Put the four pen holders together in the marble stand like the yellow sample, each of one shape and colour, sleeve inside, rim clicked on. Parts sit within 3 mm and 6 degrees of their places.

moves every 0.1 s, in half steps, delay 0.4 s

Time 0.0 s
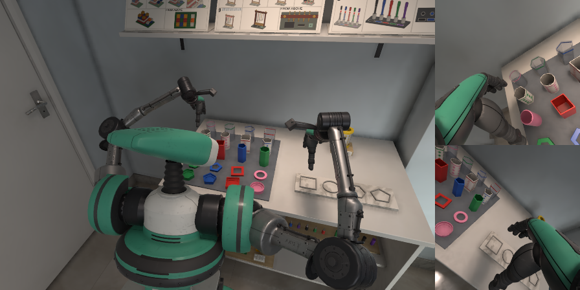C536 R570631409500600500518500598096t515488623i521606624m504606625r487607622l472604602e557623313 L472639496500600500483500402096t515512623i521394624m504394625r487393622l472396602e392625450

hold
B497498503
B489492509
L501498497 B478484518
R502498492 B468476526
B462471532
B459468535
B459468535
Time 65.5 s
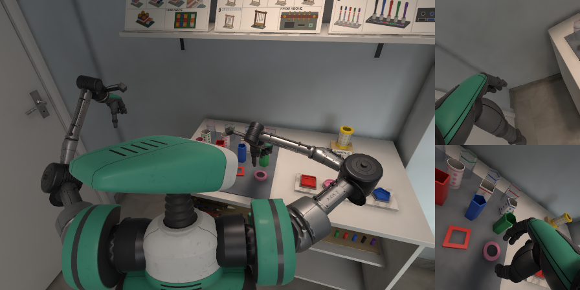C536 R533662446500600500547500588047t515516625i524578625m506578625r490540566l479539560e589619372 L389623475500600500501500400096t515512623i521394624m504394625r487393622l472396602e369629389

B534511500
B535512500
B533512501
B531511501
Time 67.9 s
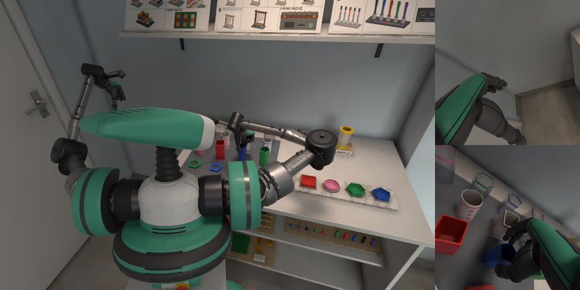C536 R520673482500600500547500588047t515516625i524578625m506578625r490540566l479539560e576622408 L376623511500600500501500400096t515512623i521394624m504394625r487393622l472396602e357629424

Rt500505500m500495500
Rt500505500i500495500m500495500
Rt500505500i500495500m500495500
Rt500505500m500495500
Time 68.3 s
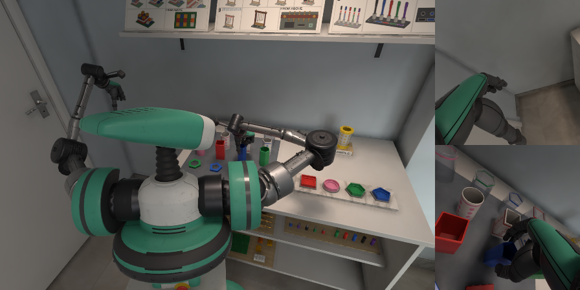C536 R520674481500600500547500588045t515517625i524577625m506576625r490540566l479539560e577622408 L376623510500600500501500400096t515512623i521394624m504394625r487393622l472396602e357629424

Rt500500499i500495500m500499500
Ri500495500
Rt500505499i500499500m500497499
Rt501514498i500498499m500494498r500500498l500501498
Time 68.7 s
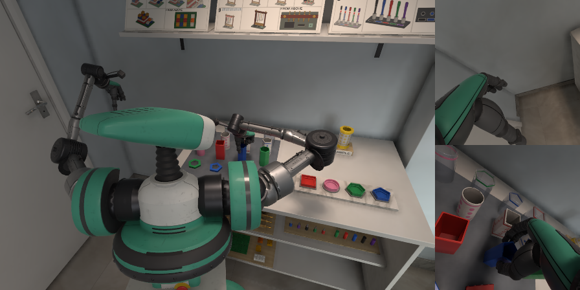C536 R520674481500600500547500588034t515522625i524570625m506571626r490540566l479539560e577622408 L376623510500600500501500400096t515512623i521394624m504394625r487393622l472396602e357629424

R500496500t501515498r500500497l501500497
R503478498t501514497i499495499m500493498l501500497
R506452498t501514497i499494499r500500497l501501497
R511422494t500513497m500492497r500500497l501500497e503472490
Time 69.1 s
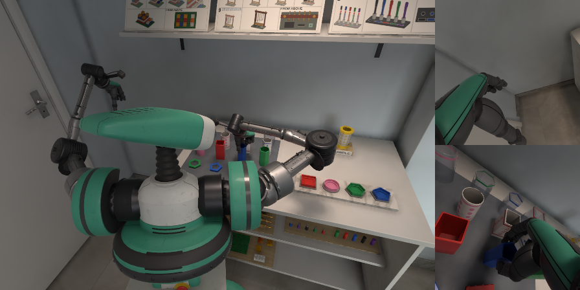C536 R520674482500600500547500588032t515521624i524568626m506570625r490540566l479539560e577622408 L376623511500600500501500400096t515512623i521394624m504394625r487393622l472396602e357629424

R514400495r500500497l500500498
R514400492r500500497l500500498
R517414492
R535442483t501515496i499493498m500491497r500501497l500501498
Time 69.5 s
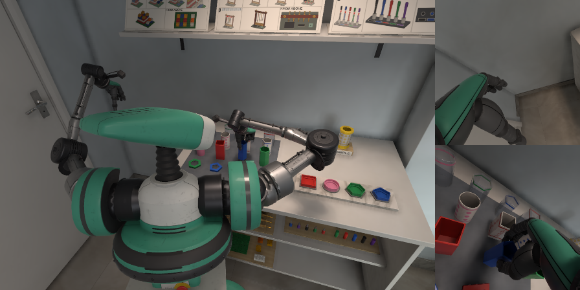C536 R521669481500600500547500588030t516524624i524569625m506570626r490540563l479539557e577621407 L376623511500600500501500400096t515512623i521394624m504394625r487393622l472396602e357629424

R558466474t501517496i499492498l500501498
R581486461t501518496m499490497 L502498499
R598498454502498499500t501515496i499493498m499491497r499501498l500501498
R607508449t501513497i499494499m500492498
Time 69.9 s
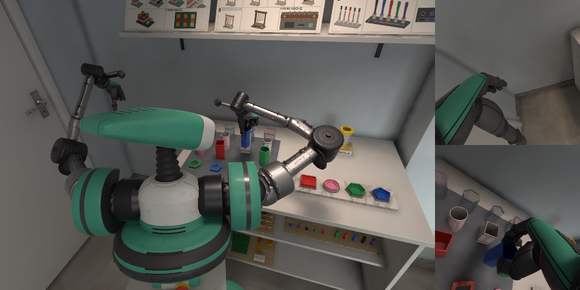C536 R524648479499600500547500588030t515524624i524569625m506570625r490540559l479540554e577616404 L376623510500600500501500400096t515512623i521394624m504394625r487393622l472396602e357629424

R607512449499496498500t501514497l500501499
R605514450t501516496i499493498m500491497r500502499
R604512449499496498500t502518496i498492498m500490497
R604514449500496500500t502519495i498491497e497552410
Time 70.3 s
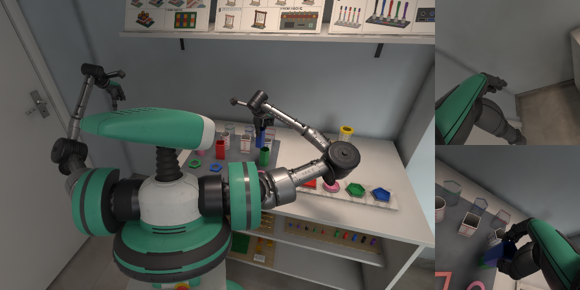C536 R542646471500600501547499588030t515524624i524568625m506570625r490541557l478541551e584622391 L376623511500600500501500400096t515512623i521394624m504394625r487393622l472396602e357629424

R605512450500496500500e492552420
R605512450500496500500
R605514450499496498500
R605514450499496498500
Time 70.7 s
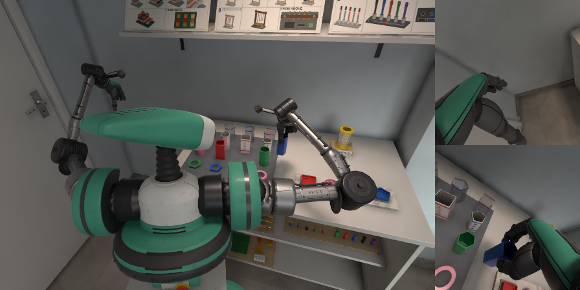C536 R564649460500600500544500590030t515524624i524568625m506570625r490543556l478542551e588632370 L376623511500600500501500400096t515512623i521394624m504394625r487393622l472396602e357629424

R605512450500496497500e482534453
R605512450502496499500
R607512449500496500500
R606512448499496498500
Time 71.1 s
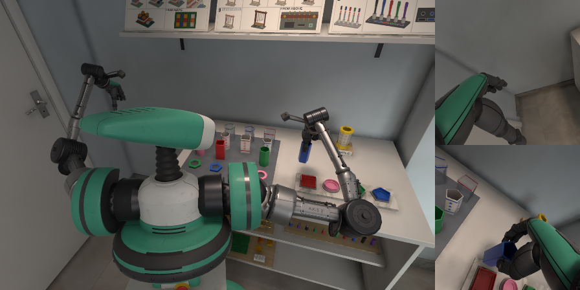C536 R585652449500600500541500591030t516524624i524568625m506570625r490543556l478542551e586642354 L376623510500600500501500400096t515512623i521394624m504394625r487393622l472396602e357628424

R604512449499496498500e492512486
R605512450499496498500e495510494
R605514450499496498500e499502498
R605514450499496498500e503498508
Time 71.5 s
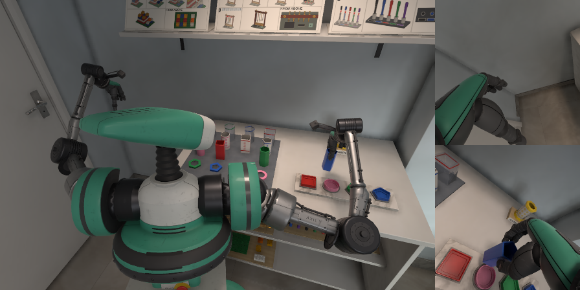C536 R607655438499600500538500592030t516524624i524568625m506570625r490543556l478542551e582648345 L376623510500600500501500400096t515512623i521394624m504394625r487393622l472396602e357629424

R603512450502496499500
R601514451502496499500
R593518454499496498500
R570520467
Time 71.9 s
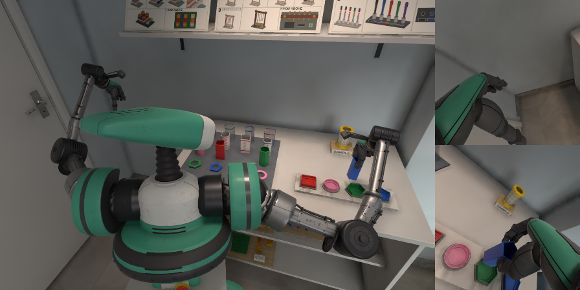C536 R629659427500600500535501594030t516524624i524568625m506570625r490543556l478542551e581649343 L376623511500600500501500400096t515512623i521394624m504394625r487393622l472396602e357629424

R543520480
R520512493
Rt501516496i499493499m500491497
Rt500513497i499495499m500492497
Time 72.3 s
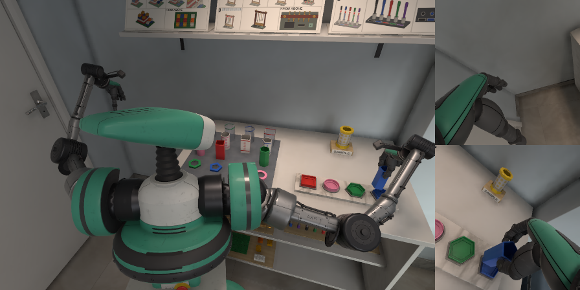C536 R649662416499600500532500595030t516524624i524568625m506570625r490543556l478542551e583646347 L376623510500600500501500400096t515512623i521394624m504394625r487393622l472396602e357629424

hold
R499500498
R495506496500498497500
R492514496
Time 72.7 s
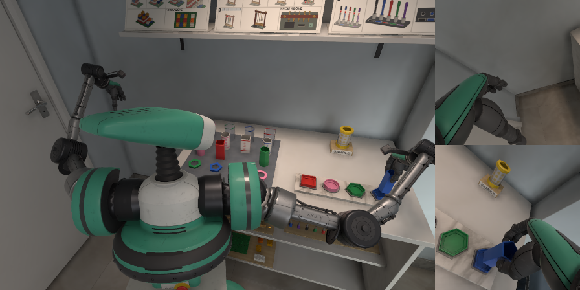C536 R653665415500600500532500595030t516524624i524568625m506570625r490543556l478542551e584645348 L376623510500600500501500400096t515512623i521394624m504394625r487393622l472396602e357629424

R493518498502498499500
R497518500e496514498
R500518500
R500516500
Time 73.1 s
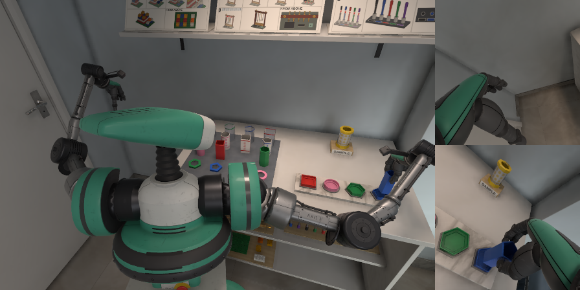C536 R653666414501600500532500595030t515524624i524569625m506570625r490543556l478542551e583646347 L376623511500600500501500400096t515512623i521394624m504394625r487393622l472396602e357629424

R499514498
R500510500
R500508500
R500506500
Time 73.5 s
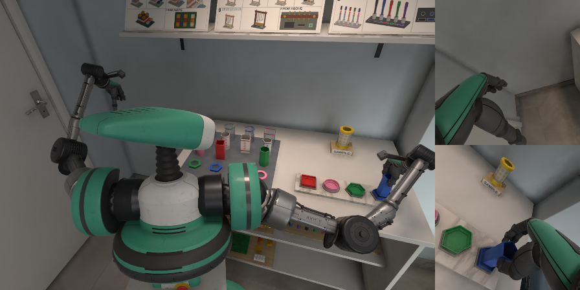C536 R652670414501600500531499595030t515524624i524569625m506570625r490543556l478542551e582648346 L376623510500600500501500400096t515512623i521394624m504394625r487393622l472396602e357628424

hold
hold
Rt500507499i500497500m500496499
Rt501500500i500499500m500499500
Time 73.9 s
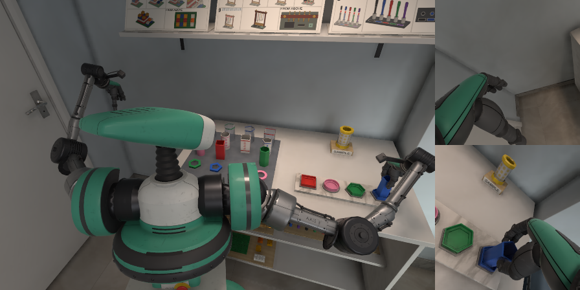C536 R652672414501600500531499595030t515524624i524568625m506570625r490543556l478542551e582649345 L376623510500600500501500400096t515512623i521394624m504394625r487393622l472396602e357628424

Rt500499500i500501500m500501500
Rt500499500i500502500m500502500
Rt500498500i500503500m500502500
Rt500497500i500503500m500503500
Rt500494500i500506500m500506500r500498504l500499503
Rt500496500m500504500r500499503
Rr500498507l501498506
Rr500500504l500499503
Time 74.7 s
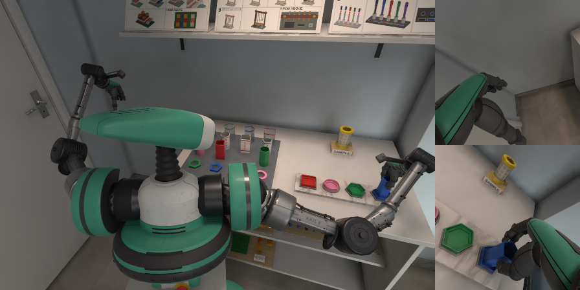C536 R652672414501600500531499595035t515522625i524571625m506572625r490543556l478542551e582649345 L376623510500600500501500400096t515512623i521394624m504394625r487393622l472396602e357628424

R499490498r500500504l500500503
R497472500r500500502l500500502
R483460508r500500502
R458460521
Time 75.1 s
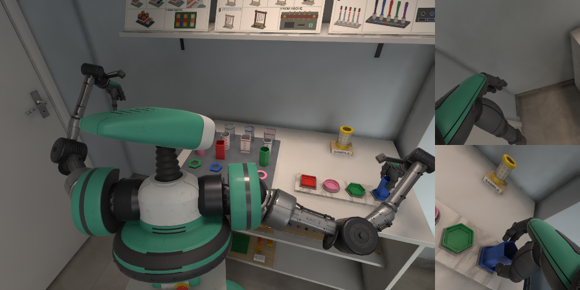C536 R652672414501600500531499595044t515517625i524576625m506577626r490542560l478540554e582649345 L376623510500600500501500400096t515512623i521394624m504394625r487393622l472396602e357628424

R432470536r500499501l501500501
R412480546500502500500r500499501e492514486
R400490553500504500500t500496500i500504500m500504500e491514484
R395494554501504502500r500499501l500499501e493514490
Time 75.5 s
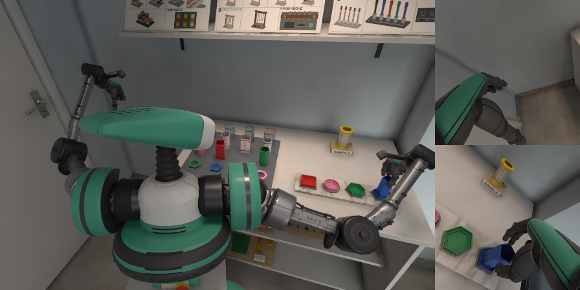C536 R651667415501600501531499595045t515517625i524577625m506577626r490541564l478540558e582648346 L376623510500600500501500400096t515512623i521394624m504394625r487393622l472396602e357628424

R395496554500504503500
R397496553500506503500r500500501
R395498554e504494505
R395498554501504502500e508494517
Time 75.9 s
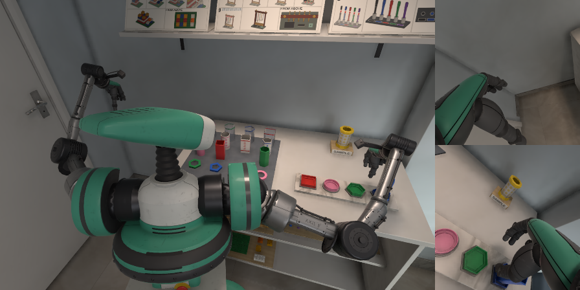C536 R634663424502600500533499594046t515516625i524577625m506577626r490541565l479540559e581650342 L376623510500600500501500400096t515512623i521394624m504394625r487393622l472396602e357629424

R397496556501506502500e511490522
R398496554501506502500e515480534
R397494553501506502500e517474540
R396498551500506503500e519470548
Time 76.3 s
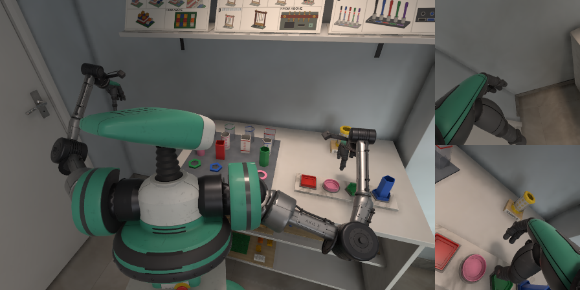C536 R612662436501600500536500593052t515513625i524580625m506581626r490540566l478539559e580650342 L376623510500600500501500400096t515512623i521394624m504394625r487393622l472396602e357629424

R395496554e520464560
R395496554500504500500e519460566
R395498554500506500500e515458576
R395496554501506502500
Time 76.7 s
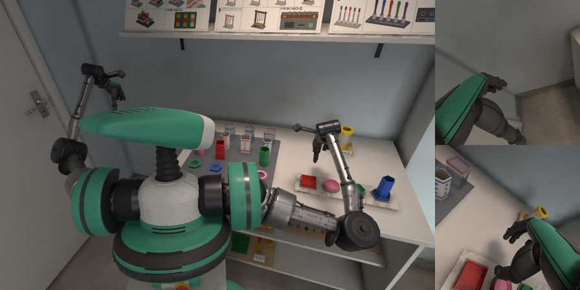C536 R591661448501600500540499592053t515513625i524580625m506581626r490540566l478539559e584646348 L376623510500600500501500400096t515512623i521394624m504394625r487393622l472396602e357628424

R399498552500506503500
R403500551500506503500
R420506543
R445514529
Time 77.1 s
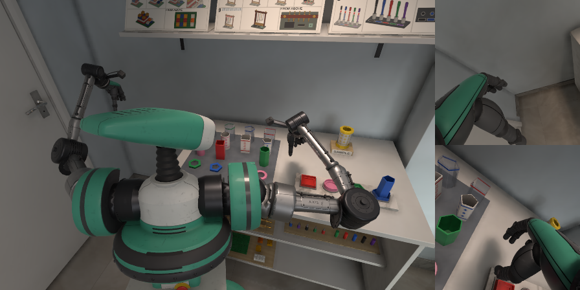C536 R569661460501600500544500590053t515513625i524580625m506581626r490540566l478539559e588638362 L376623511500600500501500400096t515512623i521394624m504394625r487393622l472396602e357629424

R468514514
R488506504
hold
R502500499500502500500
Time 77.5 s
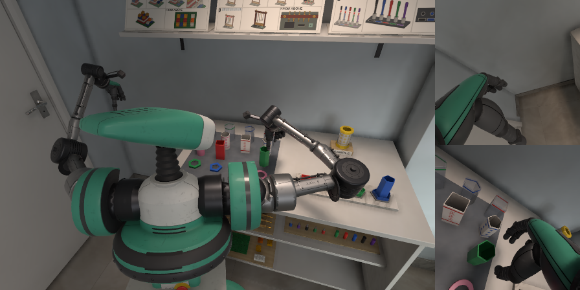C536 R550661471500600499547500588053t515513625i524580625m506581626r490540566l478539559e587628381 L376623511500600500501500400096t515512623i521394624m504394625r487393622l472396602e357629424

hold
hold
R499512498
R499526498500502500500
